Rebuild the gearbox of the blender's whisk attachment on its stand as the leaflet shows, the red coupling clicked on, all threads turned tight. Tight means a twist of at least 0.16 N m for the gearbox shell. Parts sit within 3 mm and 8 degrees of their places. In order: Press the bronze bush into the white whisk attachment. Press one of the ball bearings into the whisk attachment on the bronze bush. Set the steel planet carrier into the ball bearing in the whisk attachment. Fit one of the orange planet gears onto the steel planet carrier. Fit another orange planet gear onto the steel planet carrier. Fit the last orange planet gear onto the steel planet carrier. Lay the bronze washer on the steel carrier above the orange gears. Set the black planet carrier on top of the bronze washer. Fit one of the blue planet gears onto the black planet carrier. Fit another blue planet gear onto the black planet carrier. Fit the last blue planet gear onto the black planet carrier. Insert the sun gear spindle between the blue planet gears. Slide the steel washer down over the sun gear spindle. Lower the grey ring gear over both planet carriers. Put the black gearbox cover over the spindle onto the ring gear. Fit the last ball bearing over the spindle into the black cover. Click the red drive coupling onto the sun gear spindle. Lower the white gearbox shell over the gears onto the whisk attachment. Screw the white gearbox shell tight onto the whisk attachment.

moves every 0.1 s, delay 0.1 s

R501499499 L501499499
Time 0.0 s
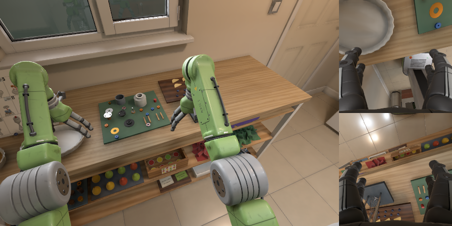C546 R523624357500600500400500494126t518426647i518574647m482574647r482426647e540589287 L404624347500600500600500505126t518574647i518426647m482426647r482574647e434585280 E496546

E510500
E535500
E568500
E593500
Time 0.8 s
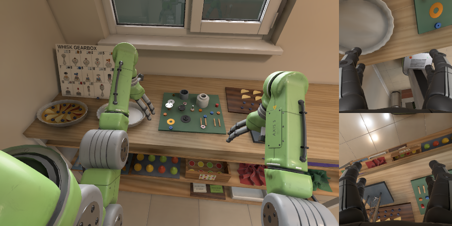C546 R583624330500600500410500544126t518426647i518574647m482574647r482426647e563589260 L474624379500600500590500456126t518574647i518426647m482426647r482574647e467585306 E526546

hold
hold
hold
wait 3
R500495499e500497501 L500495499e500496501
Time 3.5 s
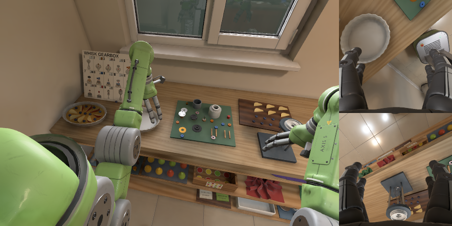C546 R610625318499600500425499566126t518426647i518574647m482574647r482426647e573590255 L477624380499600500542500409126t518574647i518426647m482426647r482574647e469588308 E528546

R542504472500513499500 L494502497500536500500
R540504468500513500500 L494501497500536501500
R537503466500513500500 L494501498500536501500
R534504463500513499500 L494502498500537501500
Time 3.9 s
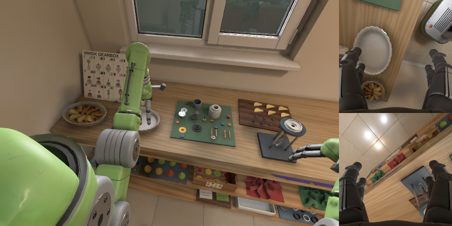C546 R628627305499600501440499580126t518426647i518574647m482574647r482426647e580592250 L475625380498600501488500401126t518574647i518426647m482426647r482574647e468590308 E528546

R532504461500513499500 L494502498500537500500
R529504459499513499500 L494502498500536500500
R525504460499512500500 L494502498500536501500
R521503462500510500500 L494501498500536501500
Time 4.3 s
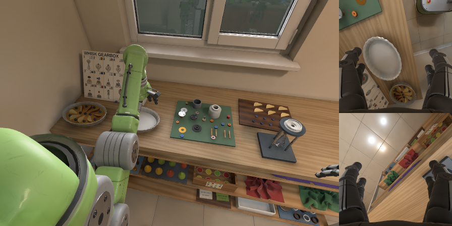C546 R641629288499600500456499590126t518426647i518574647m482574647r482426647e584594243 L472626379498600502437500422126t518574647i518426647m482426647r482574647e467592307 E528546

R517503467500508500500 L494501498500536500500
R512502476 L494501498501537500500
R507500485499501499500 L494502499501537500500
R502500493 L493503499500536501500
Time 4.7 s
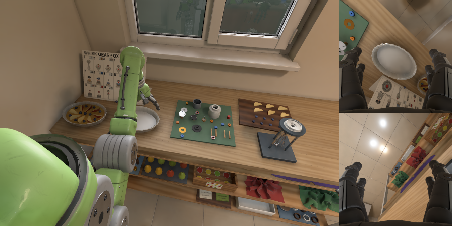C546 R646630277499600501463499593126t518426647i518574647m482574647r482426647e585595239 L470627379499600503408500461126t518574647i518426647m482426647r482574647e466594307 E528546

L493502499500536501500
L494502498501537500500
L494501498501536500500
L494501498500536500500
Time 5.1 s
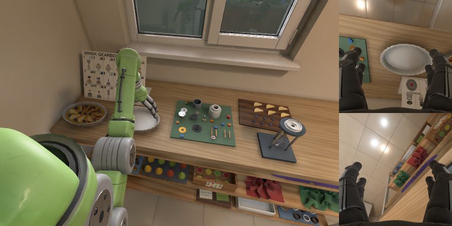C546 R647631276500600500463500593126t518426647i518574647m482574647r482426647e585595238 L468628379501600504401500516126t518574647i518426647m482426647r482574647e465596306 E528546

L494502498500537500500
L493502498501537500500
L493502498501536500500
L494501498500536500500
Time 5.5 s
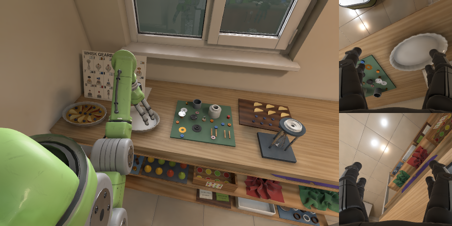C546 R647631276500600500463500593126t518426647i518574647m482574647r482426647e585595238 L465629378503600503429500571126t518574647i518426647m482426647r482574647e463597305 E528546

L494501498500536500500
R500499499 L494501499500536499500
L494502499500536499500
L494502499501532500500
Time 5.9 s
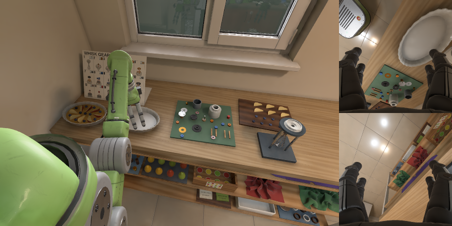C546 R647630276500600500463500593126t518426647i518574647m482574647r482426647e585595238 L462630378505600501477500597126t518574647i518426647m482426647r482574647e461596306 E528546

L495501498501526500500
L495501498500518500500
L495501498500510500500
hold
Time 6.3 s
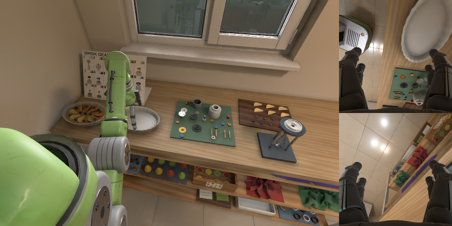C546 R647630276500600500463500593126t518426647i518574647m482574647r482426647e585595238 L460631378505600500506500600126t518574647i518426647m482426647r482574647e461596306 E528546

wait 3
L499499499
R499499498 L499499498
L499499498
hold
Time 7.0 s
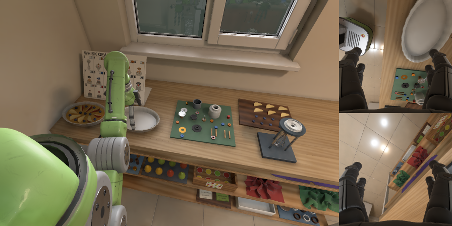C546 R647630276500600500463500593126t518426647i518574647m482574647r482426647e585595238 L460631378505600500506500600126t518574647i518426647m482426647r482574647e461596306 E528546

hold
hold
B504500497
B513498490
B524497481
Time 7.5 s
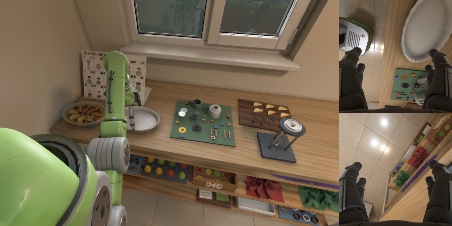C546 R647630277500600500463500593126t518426647i518574647m482574647r482426647e587595240 L460631378505600500506500600126t518574647i518426647m482426647r482574647e463596308 E528546

B533495473
B541494467
B546493463
B548493462
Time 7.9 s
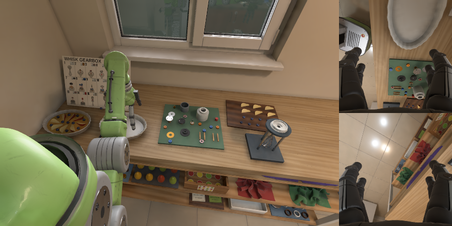C546 R647630277500600500463500593126t518426647i518574647m482574647r482426647e588595240 L460631378505600500506500600126t518574647i518426647m482426647r482574647e464596309 E528546

B547493462
B543494465
B536495470
B527496478
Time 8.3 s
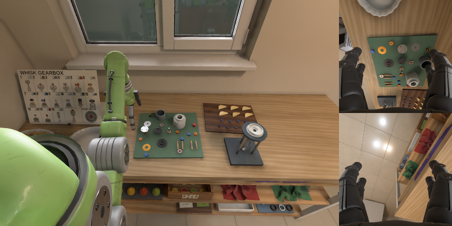C546 R646631276500600500463500593126t518426647i518574647m482574647r482426647e586595238 L459631377505600500506500600126t518574647i518426647m482426647r482574647e462596306 E528546

B516497487
B506499495
hold
hold
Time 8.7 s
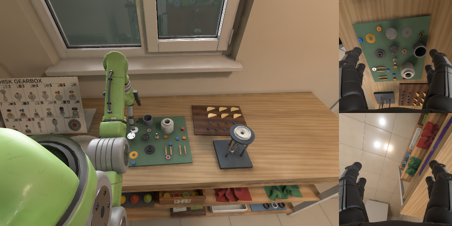C546 R646631275500600500463500593126t518426647i518574647m482574647r482426647e584595236 L459631377505600500506500600126t518574647i518426647m482426647r482574647e459596304 E528546

hold
hold
hold
hold
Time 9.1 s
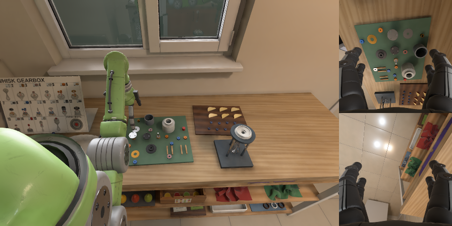C546 R647630277500600500463500593126t518426647i518574647m482574647r482426647e586595239 L460631378505600500506500600126t518574647i518426647m482426647r482574647e461596307 E528546

hold
hold
hold
hold
